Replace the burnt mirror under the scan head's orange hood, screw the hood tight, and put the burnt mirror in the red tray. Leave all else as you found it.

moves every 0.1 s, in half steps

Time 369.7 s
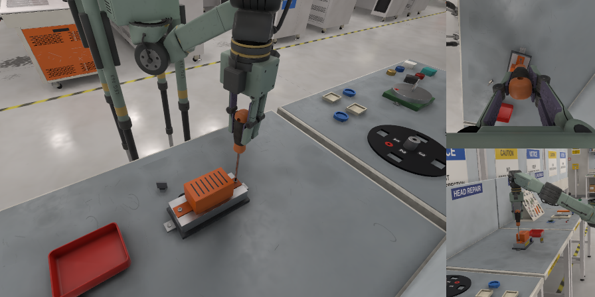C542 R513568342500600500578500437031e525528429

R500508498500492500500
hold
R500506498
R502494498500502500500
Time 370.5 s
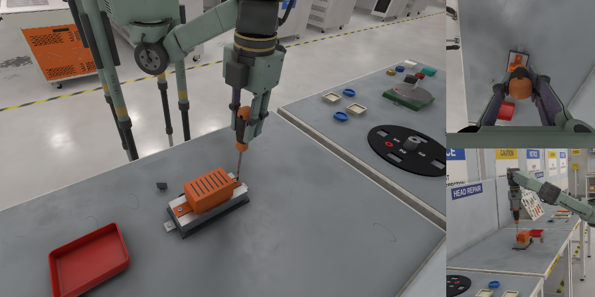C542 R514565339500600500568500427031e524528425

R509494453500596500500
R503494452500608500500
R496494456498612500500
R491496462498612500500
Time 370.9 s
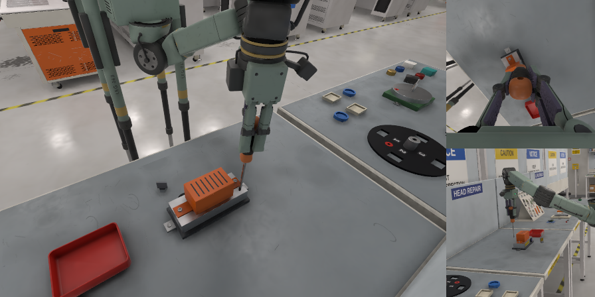C542 R515564329500600500504500400031e523533414

R486496465498616500500
R482496466500614500500
R479496470500614500500
R477498473500614500500
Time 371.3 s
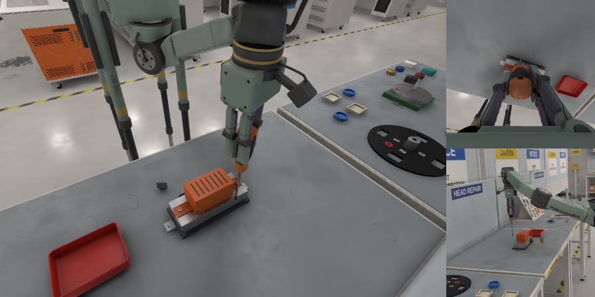C542 R512563322500600500430500428031e520536405

R476498475498614500500
R474498477498616500500e485496475
R472498478500616500500e484496479
R471498482500612500500
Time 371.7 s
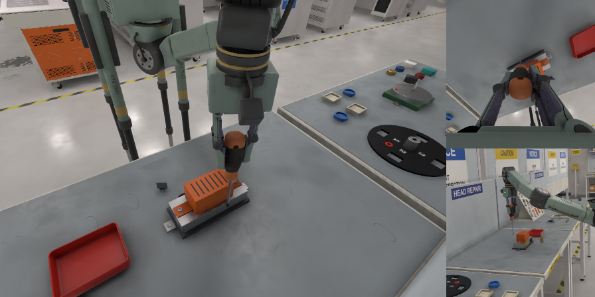C542 R506563318500600500400500501031e517537400

R470500484500612500500
R470500486500614502500e487498481
R468500488500612502500e488490489
R465500491498614500500
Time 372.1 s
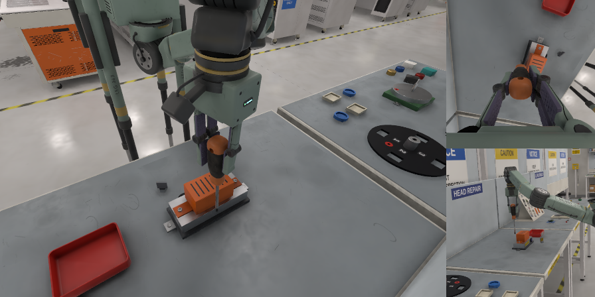C542 R500563315500600500431499573031e515537396

R465500493498612500500
R464502497500612500500
R461502501502616500500e491494494
R460504507500614500500e496494499
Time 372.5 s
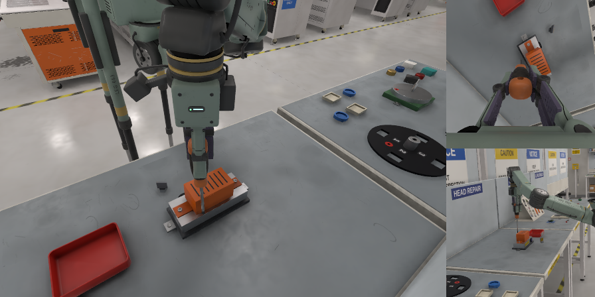C542 R493563314500600500504500600031e514537394

R459504512500614502500e502504500
R459504521500610502500e507502507
R460506527502602500500e508494514
R466504528500582500500e510496514
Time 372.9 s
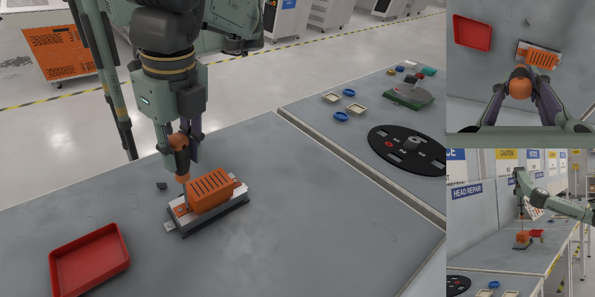C542 R484564318500600500573500569031e514537396

R475504524500558500500
R487504514502530502500
hold
hold
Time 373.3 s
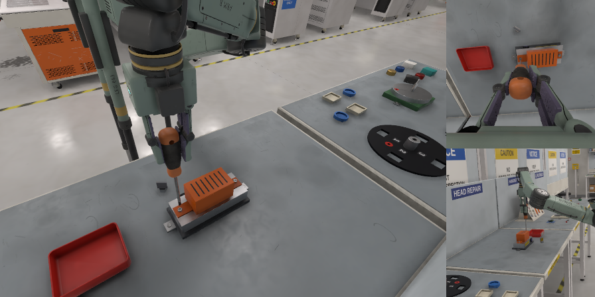C542 R481565321500600500588500547031e516538397

hold
R500510500498500498500
R498522500
R498528500
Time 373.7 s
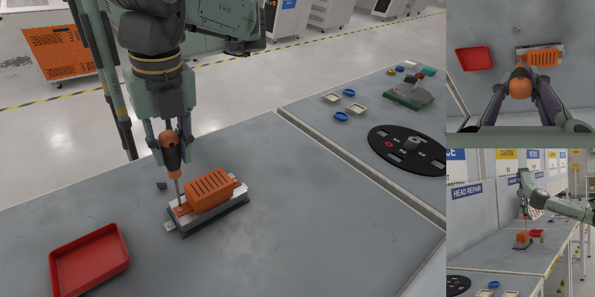C542 R481567321501600500589500547031e516539397

R500524500
R502512500
hold
hold
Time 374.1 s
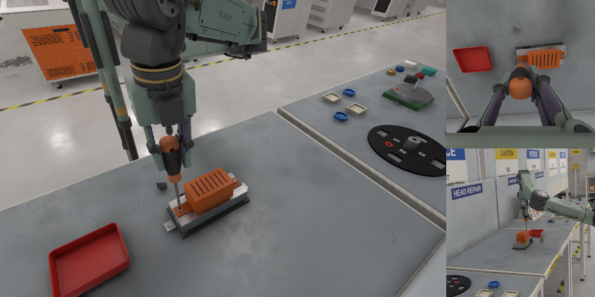C542 R480569321500600499589500547031e517540397

R500506498502452500500
R498506498502402500500
R498506498500376500500
R498506500500376500500
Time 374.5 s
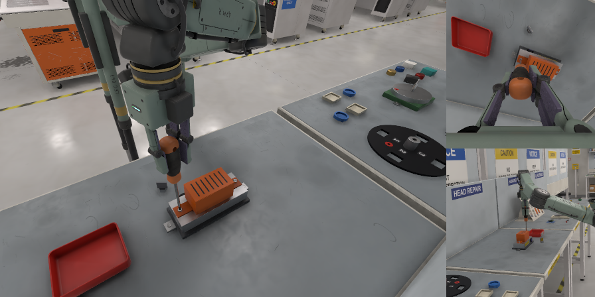C542 R480569321500600500553500585031e516537399

R498506498502374500500
R498506498502376500500
R500506498502376500500
R500506498502374500500e497490506
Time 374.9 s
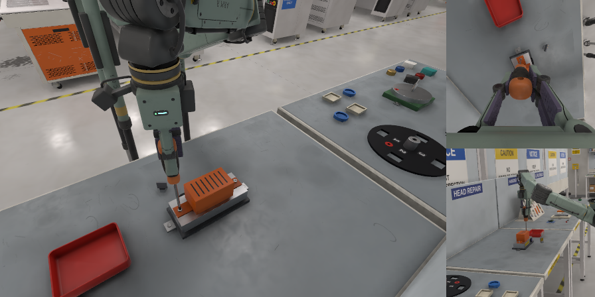C542 R480569320500600500468500595031e514530401

R500506498502376500500
R500506498502376500500e500504498
R500506500500372500500
R500506500500374502500e505512497
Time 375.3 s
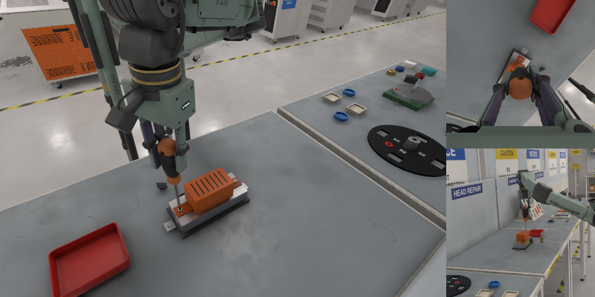C542 R480569320501600500407501536031e514529401

R502506500500376502500
R502506498502374502500e505514497
R500506498502374502500e504504503
R500506500500374502500e504506499
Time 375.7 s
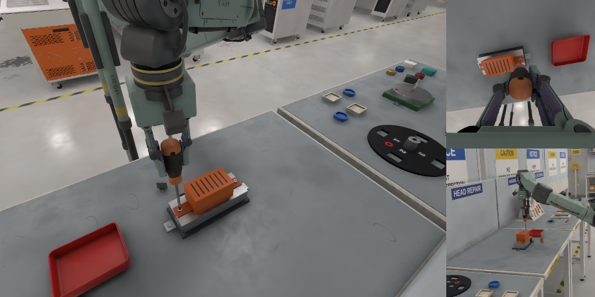C542 R481569320500600500412500452031e514530401

R500506500500374502500e503500505
R500506500500376502500e506508501
R500506500500374502500e504504503
R500506500500376500500e504506501
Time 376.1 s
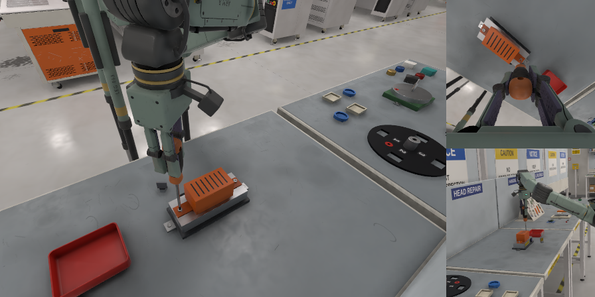C542 R481569320500600500480500402031e514530401

R500506500500374500500e504502503
R500506500500384500500
R500506500498422500500
hold
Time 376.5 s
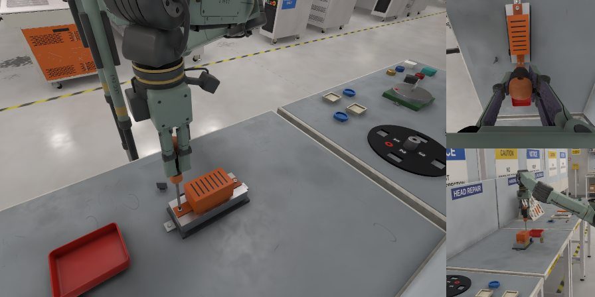C542 R481569321500600500553500415031e514528402

hold
hold
R500498500
R500490500500506500500
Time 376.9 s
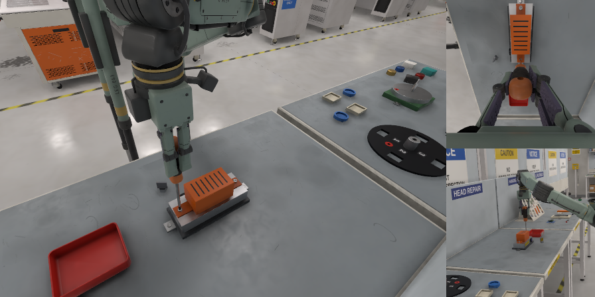C542 R481569321500600500555500416031e514528402

R502488500500548502500
R502492498500592502500
R500500498498618500500
R500500498500622500500e508536481
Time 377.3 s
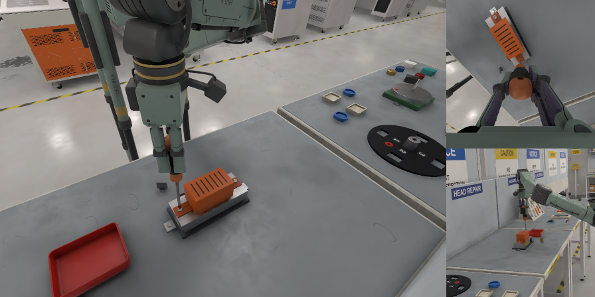C542 R481568320500600499494499400031e515531401

R498500498500622500500
R500500498500624500500
R498500498500624500500
R498500498500624500500e501512494
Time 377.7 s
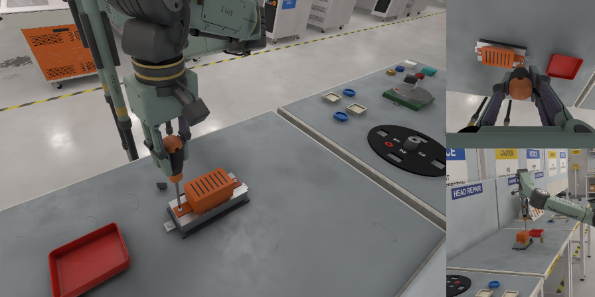C542 R481568320500600500420500440031e516538397

R498500498500622500500e498502498
R498500500500622500500
R498498502500622500500e500502500
R498500502500624500500e500500500
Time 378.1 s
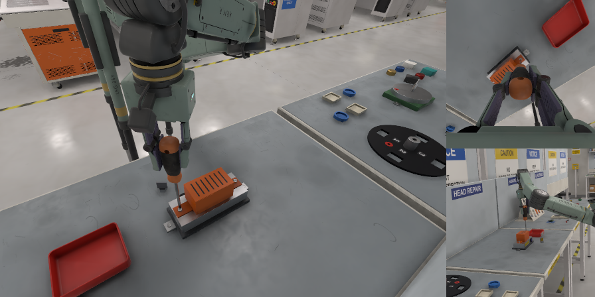C542 R481568320500600500402500521031e516539397

R498498502500624500500
R498500502500626502500e500496502
R498500500500624502500
R500498502500622500500e499494504
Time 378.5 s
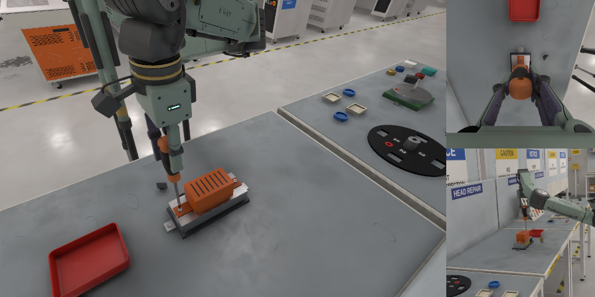C542 R480568320500600500454500589031e516539397

R500500502500624500500e501496504
R502500502500624500500
R502500502500622500500e502498502
R500502502500624500500
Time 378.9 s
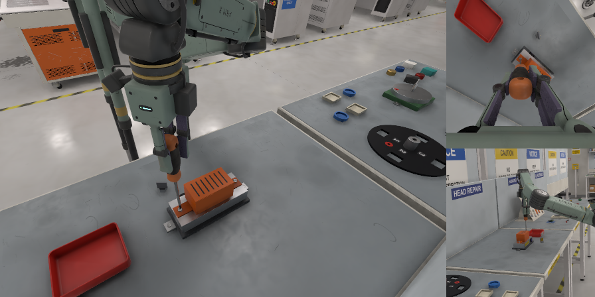C542 R481568320500600500538500593031e516539397

R500500502500622500500e502500502
R500504502500616500500e501496504
R502508500500574500500
R500514500500524500500
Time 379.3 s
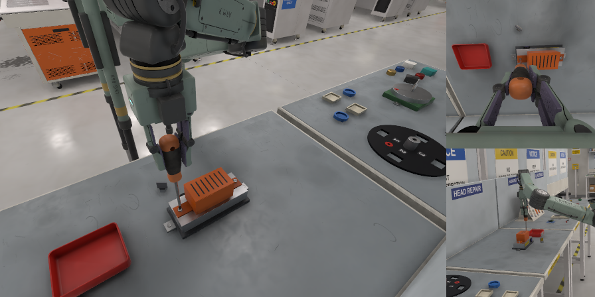C542 R481569321500600500586500550031e517538398

R500512500500458500500
R498506500500406500500
R498506498500380500500
R499506496502374500500
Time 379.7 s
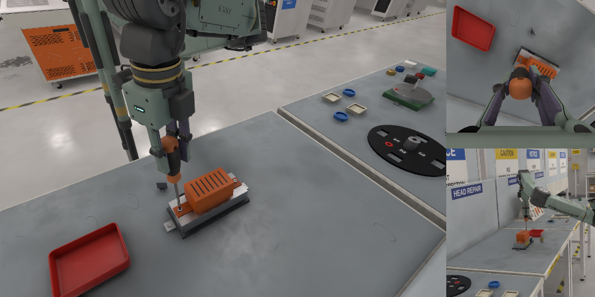C542 R480569321500600500540500592031e516536399

R501506496502372500500
R500506498500372500500
R500506498500374500500
R500506498500374500500e498496502
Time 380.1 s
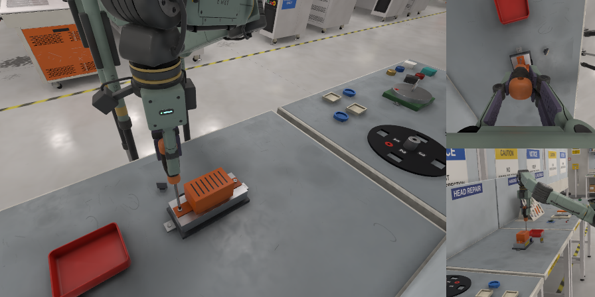C542 R480569320500600500455500589031e514529401

R500506498502372500500
R502506498502374500500e505510497
R502506498500372500500
R502506500500372500500e507512497
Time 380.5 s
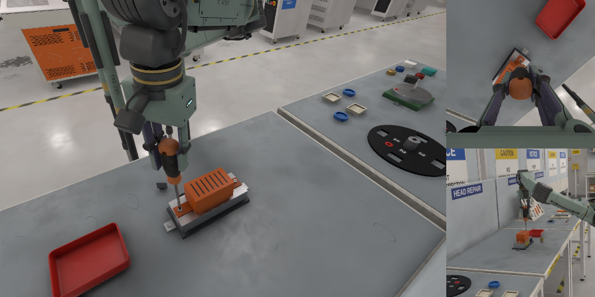C542 R481569320500600500402500522031e514529401

R502506500500372500500
R502506500500374500500e504506501
R502506500500372500500e502502502
R502506500500374500500e504508499
